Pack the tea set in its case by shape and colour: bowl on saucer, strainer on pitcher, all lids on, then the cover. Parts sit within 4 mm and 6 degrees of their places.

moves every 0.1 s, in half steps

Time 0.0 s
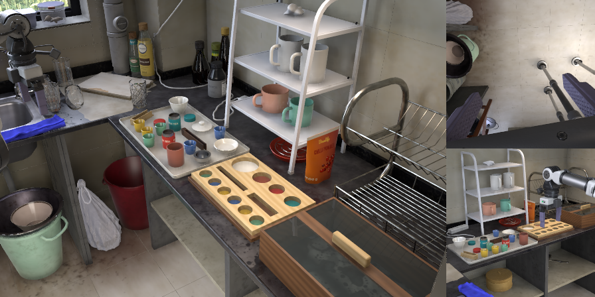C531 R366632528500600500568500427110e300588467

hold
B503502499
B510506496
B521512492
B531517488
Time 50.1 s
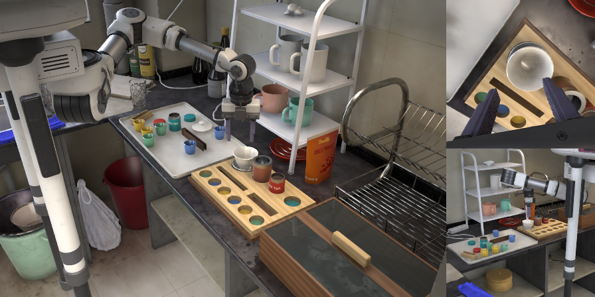C531 R510667541499600499600501492059e430587573

R432500584500502500500e406498512
R432500584500502500500e410498506
R433500586500502500500e414500502
R431500587501502502500e419500497
R431500587501502502500e421502494
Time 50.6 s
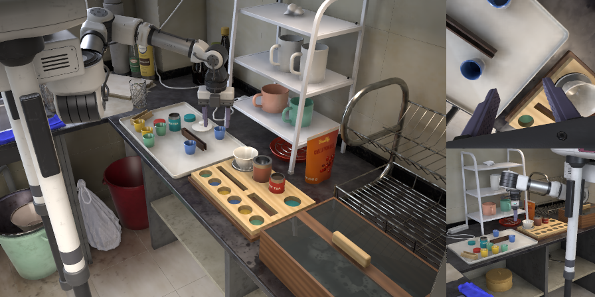C531 R491667564499600499600501490059e406586574

R431502587500502500500e429502490
R433500586500502500500e432502488
R433500586e438506488
R432500584500502500500e442506486
R431500587e448504485
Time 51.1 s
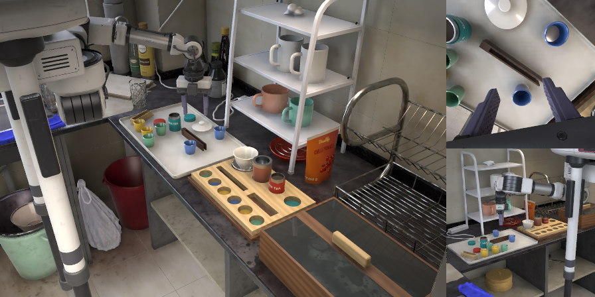C531 R473667587500600499599500488059e388588571

R431502587503502501500
R431506587503502501500
R433512586500502500500e469514491
R441522575
R452532561
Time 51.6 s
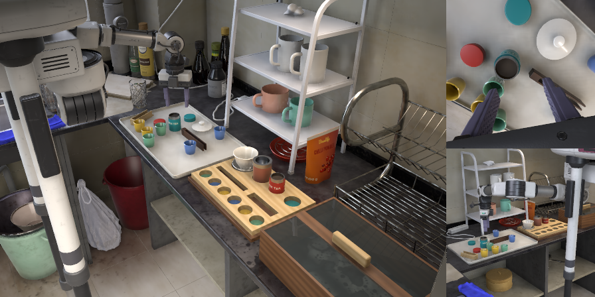C531 R456671609500600499599500487059e378592568

R468538540
R485538519
R498526505
R502512499
hold
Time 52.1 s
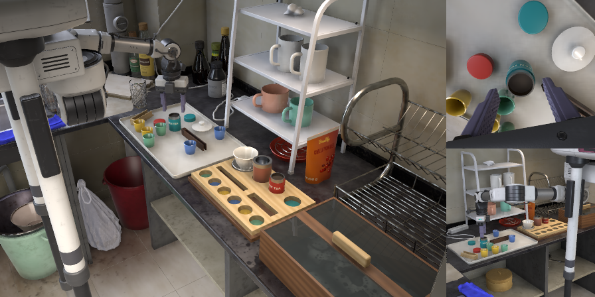C531 R453678613500600499599500487059e377597569

hold
R499516498
R499536498e501512502
R499546498e501516502
R500542500
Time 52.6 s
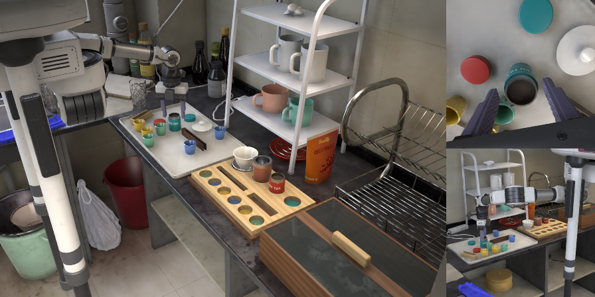C531 R453685613500600499599500487059e377599569

R500534500
R500524500
R500512500502500499500
hold
R500500500
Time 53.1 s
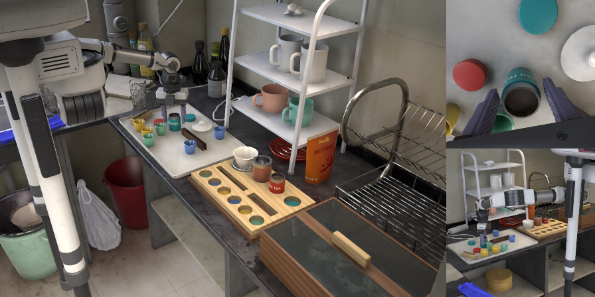C531 R453689613500600500599500487059e378603569

hold
R500500500500500500460
R500500500500500500460
R500500500500500500460
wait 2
R500500500500500500460
R500500500500500500490
R500498500500500500490
R500498500500500500490
hold
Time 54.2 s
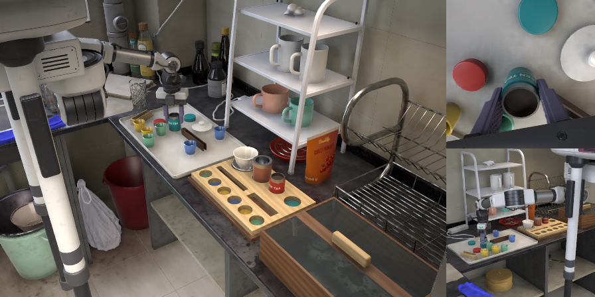C531 R453689613500600500599500487044e378603570

R500494500
R500478500
R501458497
R506432490e497458495
R515412480e502448495
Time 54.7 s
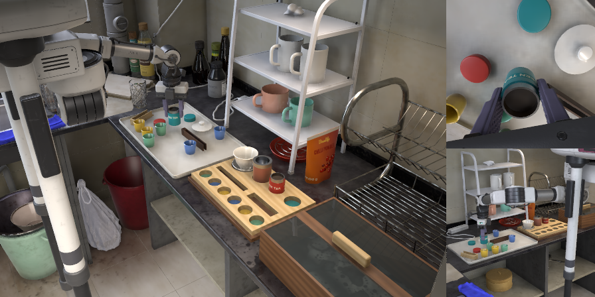C531 R454680612500600500599500487044e377598569

R529410464e506448495
R543422446e511450495
R553440430
R560458422
R566476417e536482509
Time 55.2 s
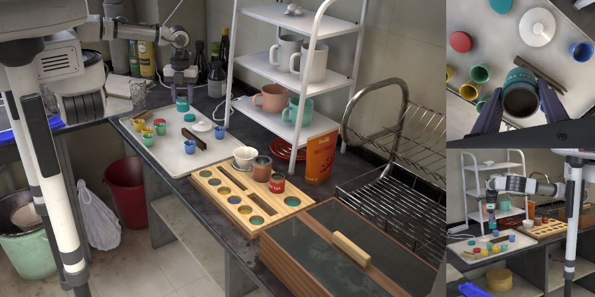C531 R465662597500600500599500487044e380586568

R567490414498500501500e545482511
R566496412e551486513
R566498412e555490513
R569500413e560492513
R569502413e566496513
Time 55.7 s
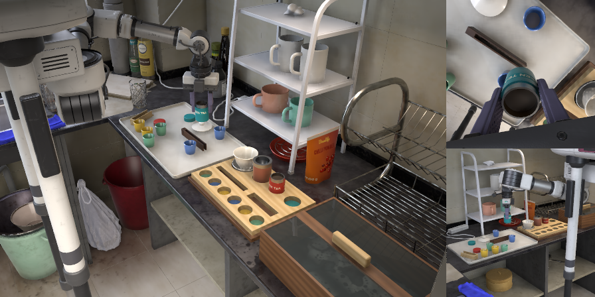C531 R483660573500600500599500487044e394582571

R567500414e570496511
R567500414e575496508
R567500414e582496505
R566500412e587498500
R566500412e591500496
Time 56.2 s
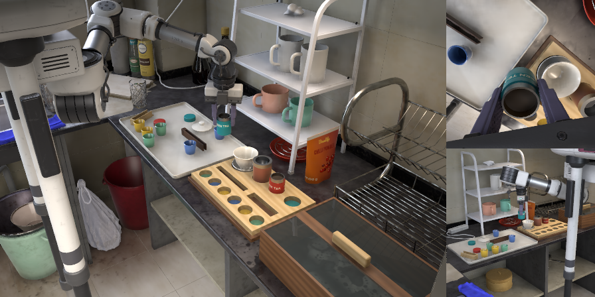C531 R501660550499600500599501487044e416581573

R569500413e593500491
R569500413e595502485
R567500414e594502479
R566500412e594504474
R567500414e593504468
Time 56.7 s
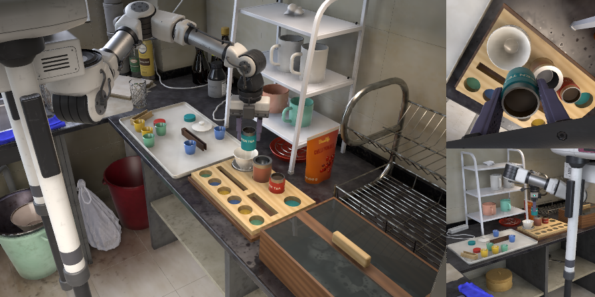C531 R519660526499600500599501487044e442582568

R567502414
R566504412
R566508412e588514453
R566518415e587512445
R564534420
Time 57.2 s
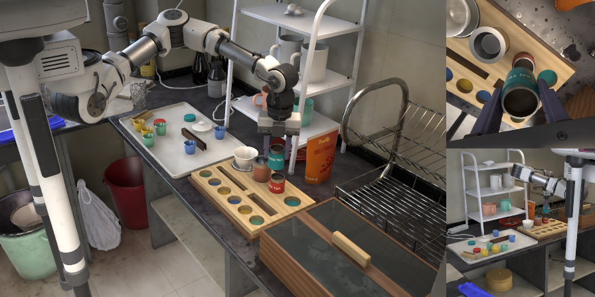C531 R537663503499600500599501487044e466585556

R555550431
R539564452
R523570473
R510558489e515528490
R503538496
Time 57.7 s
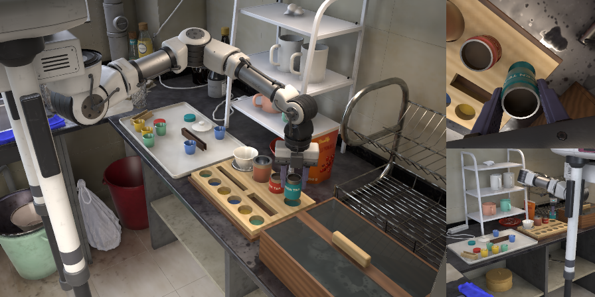C531 R546679491499600500599501487044e479595547

R500518500
hold
hold
hold
R501502502
R501506502
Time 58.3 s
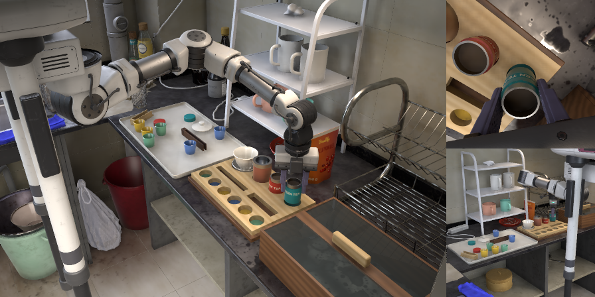C531 R546681491499600500599501487044e480596547

R501510502502500499500
R501510502
R501512502
R500512500
R500512500
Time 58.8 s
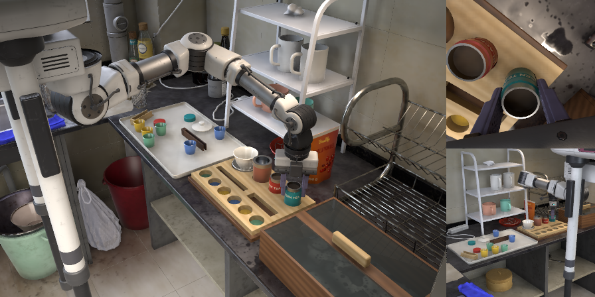C531 R546685491500600501599500487044e480598547

R500510500
R500510500
R500510500
R500508500
R500504500
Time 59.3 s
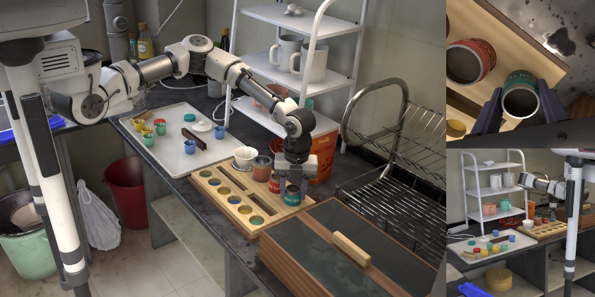C531 R546687491500600501599500487044e480600547

hold
hold
R500502500500500500513
hold
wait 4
R500498500
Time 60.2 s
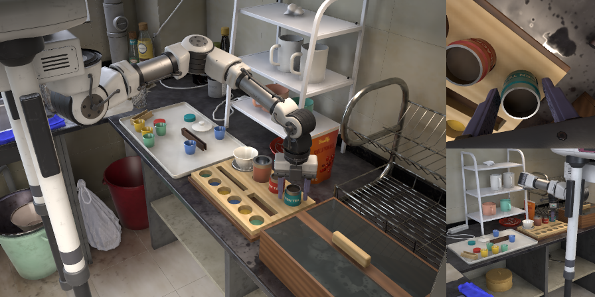C531 R546687491500600501599500487057e480600547

R500496500
R500488500
R500472500e499480498
R495454507e486468509
R482436518500502500500e474460519
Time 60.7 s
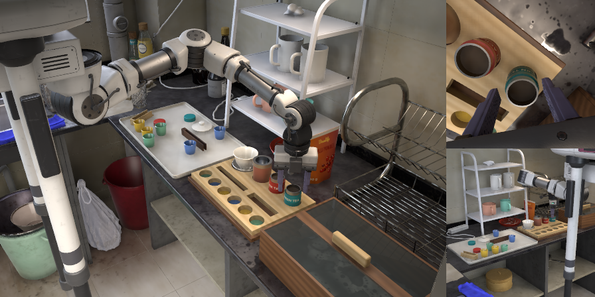C531 R546680492500600501599500487057e479596547

R462436536500504500500e457458534
R445448556500506500500e439462547
R433468568500508500500e426470554
R427482573499508503500e416478556
R427490575499508503500e415482550
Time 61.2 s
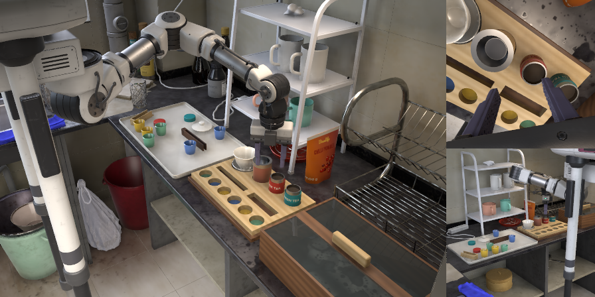C531 R529669509500600500598500480057e462587560

R427496575500508500500e413486544
R425500574500510500500e405492543
R425500574501510502500e405492537
R426500576501510502500e407490527
R426500576501510502500e402492523
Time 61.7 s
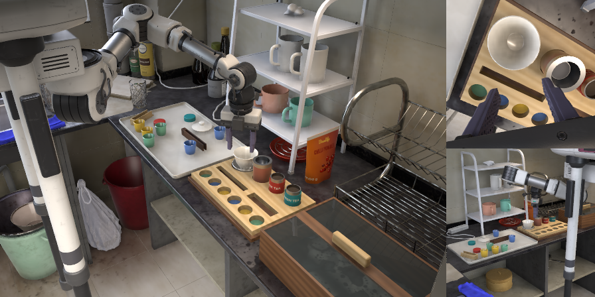C531 R510669529500600500596500471057e436584571

R426500576498510501500e400496517
R427500575500510500500e401498512
R427500575501508502500e403498507
R427500573501508502500e404496500
R425502574500510500500e403498493
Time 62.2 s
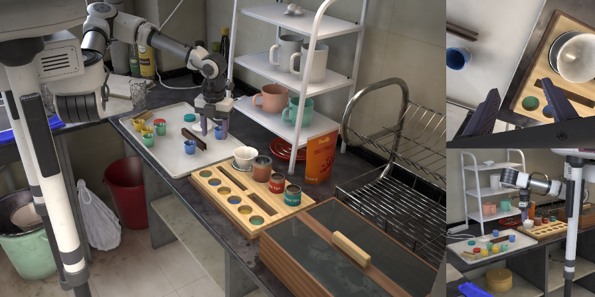C531 R490669549500600500593500463057e409583573

R425506574500510500500e410500488
R427514573498508501500e418508486
R430524572501506502500e422512486
R441536562501506502500e442518490
R457550545e465528497
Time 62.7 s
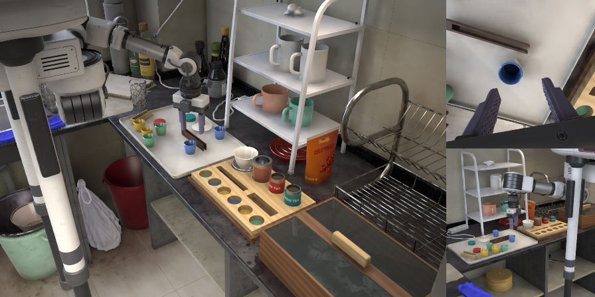C531 R472675567500600500590500457057e387585570

R476552525500502500500e485526501
R490542511
R497524504
R500510500
hold
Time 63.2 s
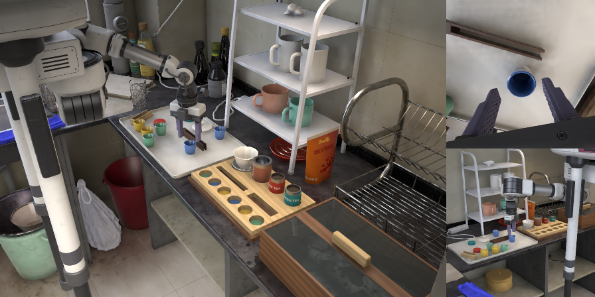C531 R470683570500600500590500456057e385590571

hold
R501514497
R501526497
R502534499
R500532500
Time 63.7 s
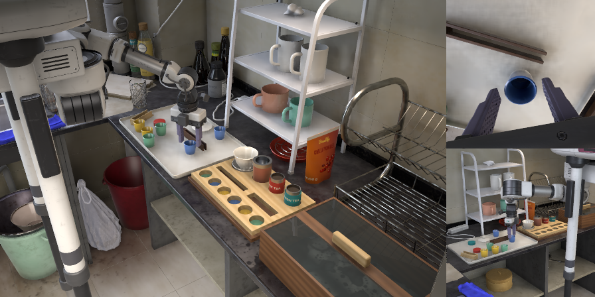C531 R470688569500600500590500456057e386593572

R500526500
R500518500
hold
R502502499
hold
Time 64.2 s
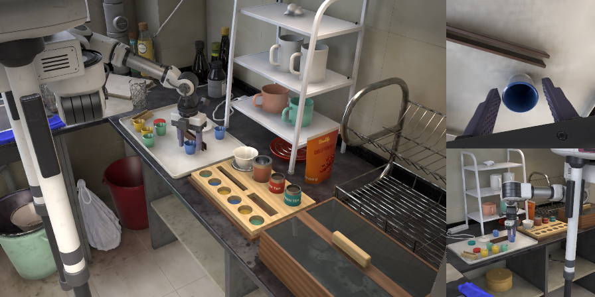C531 R470692569500600500590500456057e387596572

R500500500
R500500500500498500460
R500500500500498500460
R500500500500500500460
R500500500500500500460
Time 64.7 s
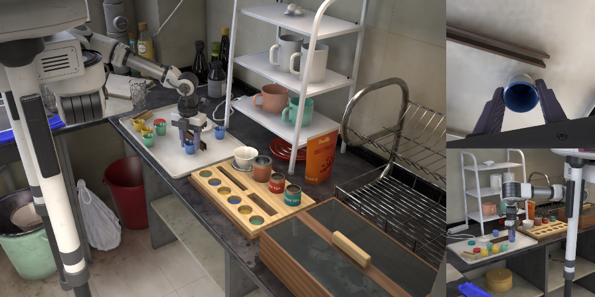C531 R470692569500600500590500457041e387596572

R500500500500500500460
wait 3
R500498500
hold
R500494500
R499478498e498478496
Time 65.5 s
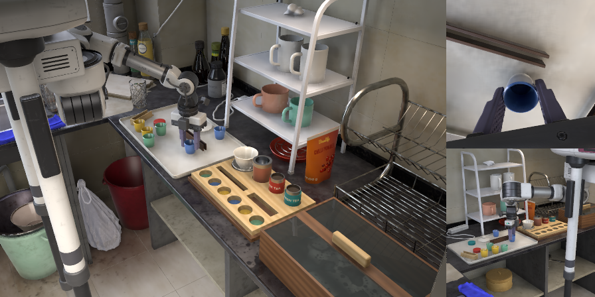C531 R470691569500600500590500457040e387596572

R502460495
R511440477
R522430454
R534438428e534464501
R542456413e550472507
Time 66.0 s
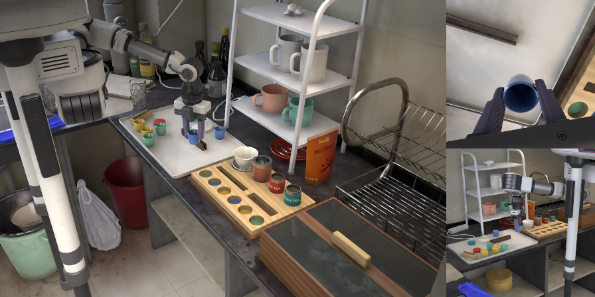C531 R476675557500600500590500457040e390587571

R545476405e565484511
R546488402e572492512
R548494401e585498510
R550498400e595502508
R549500399e601504502
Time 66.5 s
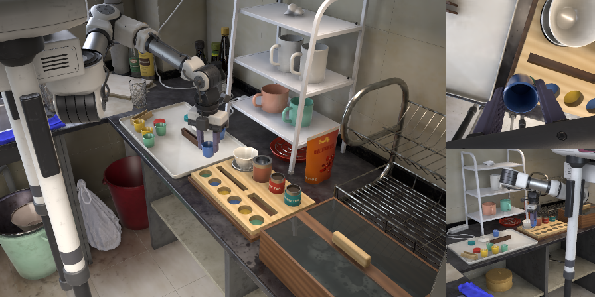C531 R489672531500600500590500457040e411584574

R547502400e605508496
R548502401e607512491
R548504401e611510482
R548510401e615512471
R547516404e609518467
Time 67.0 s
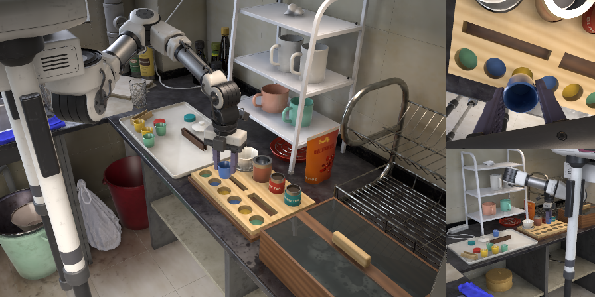C531 R501674504499600500590501457040e441586570

R540526421e593524466
R529536441
R516538468
R506532488
R500518500
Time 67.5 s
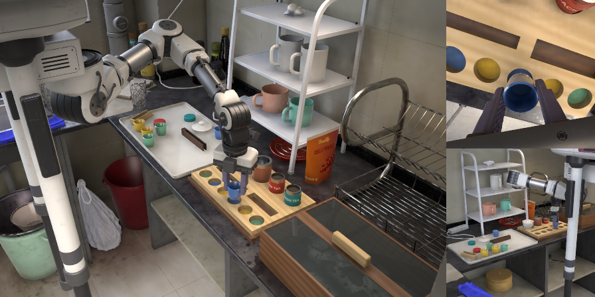C531 R506683493500600500590500457040e457593564

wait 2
R500500500
hold
R500504500500502500500
R500510500
R500512500
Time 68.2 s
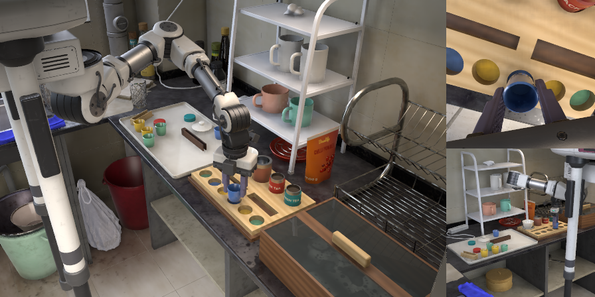C531 R506684493500600500590500456040e458595564

R500512500
R500510500
R500510500
R500512500
R500512500
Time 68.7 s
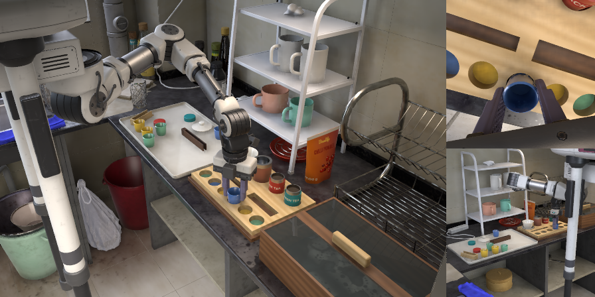C531 R506687493500600500590500456040e458597564

R500512500
R500510500
R501506502
hold
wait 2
R500502500501500502517
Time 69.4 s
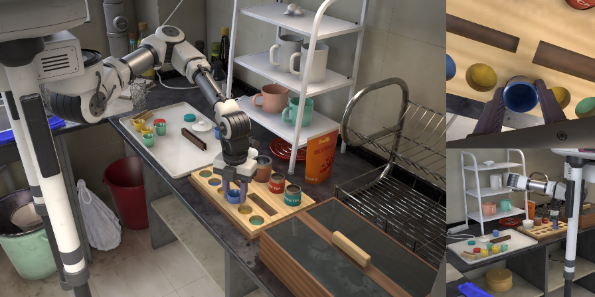C531 R506689493500600500590500456040e459598564

hold
R500502500500500500500
hold
hold
hold
R500498500
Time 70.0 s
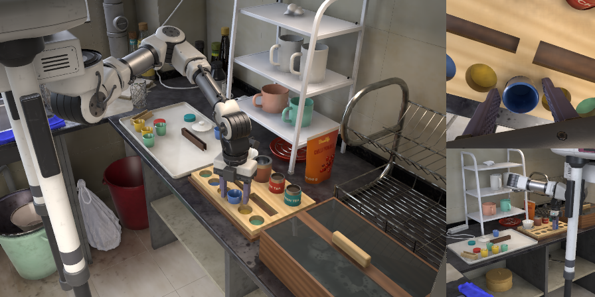C531 R506689493499600500590500456057e459598564

R500496500
R498488501e499486498
R499474503e494476501
R499456516
R495440540500502500500
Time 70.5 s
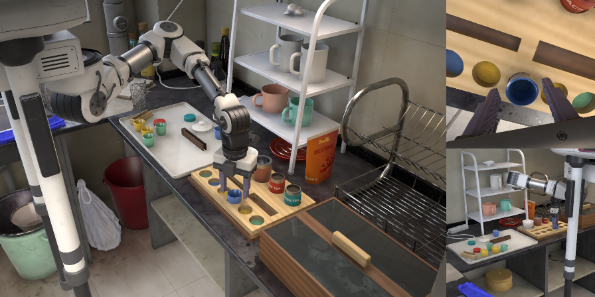C531 R506684495500600500590500456057e457594565

R491440564500504500500
R489456583500506500500e422468527
R489472596500506500500e416478525
R490484603500506500500e419488521
R490492603500508500500e425496519
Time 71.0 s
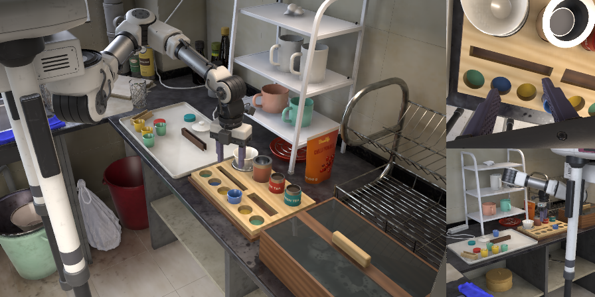C531 R504673517500600500588500452057e436587572

R488498604501508502500e432500515
R488500604501508502500e435502512
R491500605500508500500e442504508
R491500605500506500500e445504506
R488500604500506500500e453506505
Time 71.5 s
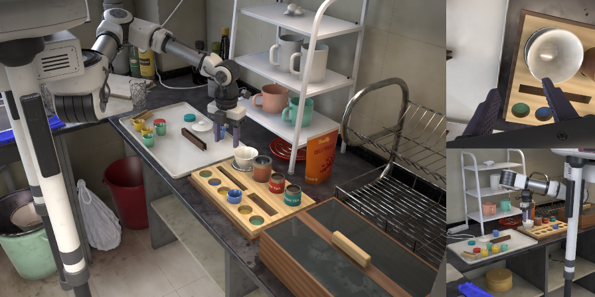C531 R501673545500600499584500445057e419588574

R488500604502508499500e461510503
R490500603502508499500e468510502
R490502603500508500500e472512502
R490502603500508500500e481514502
R490508603502508499500e486516502
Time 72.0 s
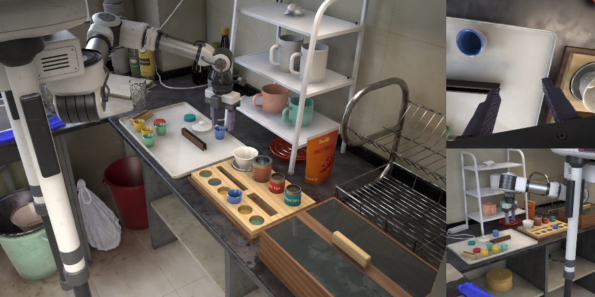C531 R498673573500600499580499439057e410591575

R490514603502506499500e490518503
R490522589502504499500
R491534569
R497538544501502502500
R501534520
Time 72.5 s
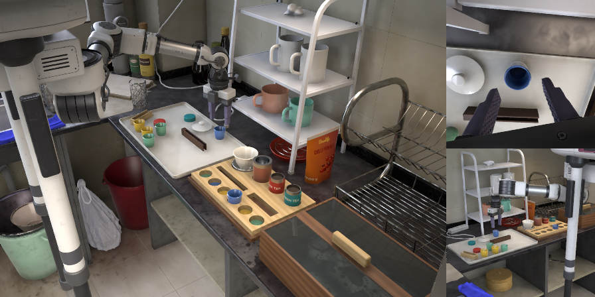C531 R496680594500600499577500436057e410598576

R500524504
R499512498502500499500
hold
hold
hold
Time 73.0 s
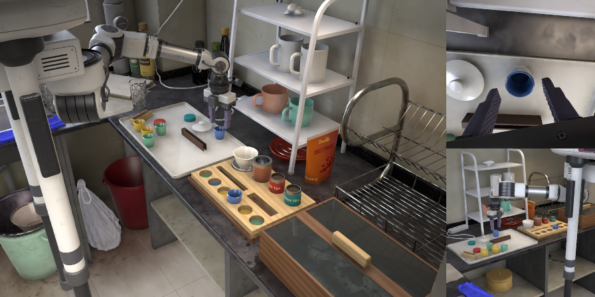C531 R496683595500600500577500436057e410600577

R498512501
R498526501e503510501
R498532501e503512501
R500530500e503516501
R500526500e503516501
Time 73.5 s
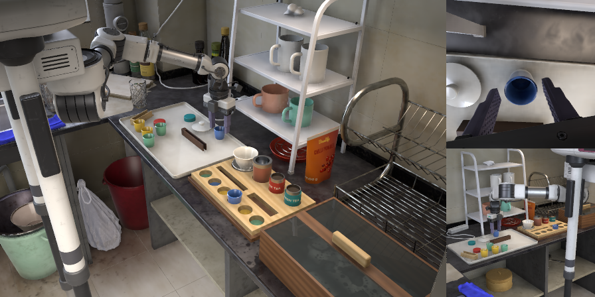C531 R495689595500600500577500436057e411602577

R500518500e500508500
R501508502e500504500
hold
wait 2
R500500500500500500460
R500500500500500500460
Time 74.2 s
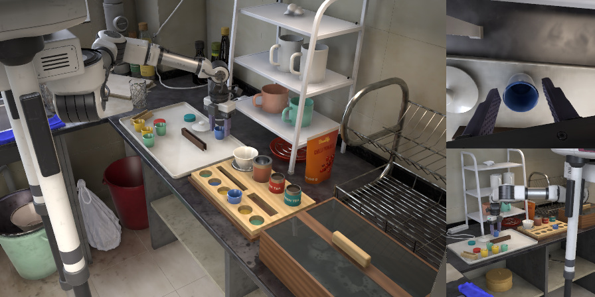C531 R496692595500600500577500436057e411604577

R500500500500500500460
hold
R500500500500500500460
R500500500500500500490
R500500500500500500490
R500500500500500500490
hold
R499498498
R499488498
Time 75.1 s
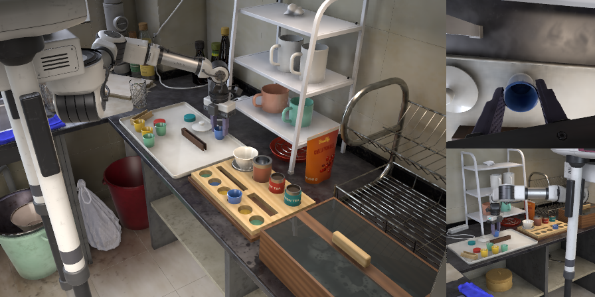C531 R496691595500600500577500436041e411604577

R500472500
R498452487e492466497
R499432465e487454495
R498430441e481452493
R497444419e483456493
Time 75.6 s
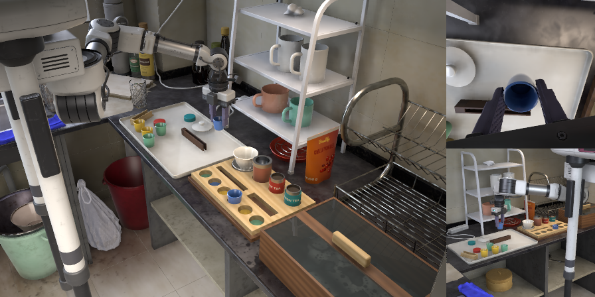C531 R495677586500600500577500436041e408595576

R496464404e490466494
R497478397e496476495
R496490395e503482496
R495496393e510486497
R497498393e517488498
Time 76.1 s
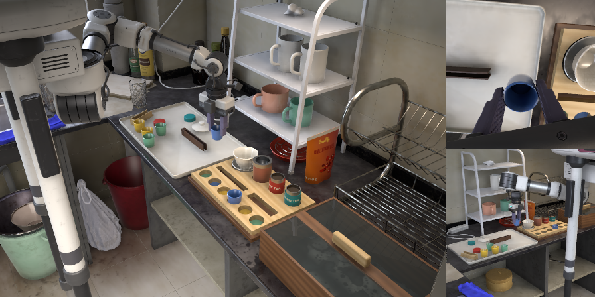C531 R494672558500600500577500436041e408588575

R497500393e524490499
R495502393e530492499
R496504395e538494500
R496508395e548498499
R496514395e557506499
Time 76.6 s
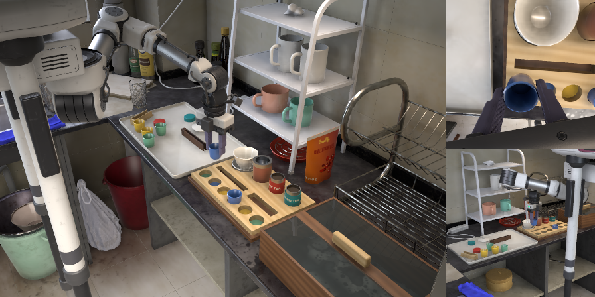C531 R492673529500600500577500436041e417586574

R498522408e559512498
R498532428e553520499
R498538454e541522498
R499536480
R500524496
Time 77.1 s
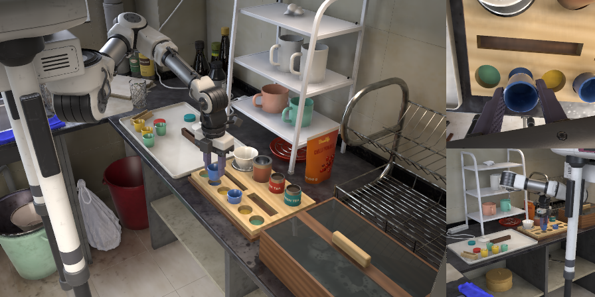C531 R492682515500600500577500436041e430590574

R500512500
hold
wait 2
R501500502
R501504502
R501508502
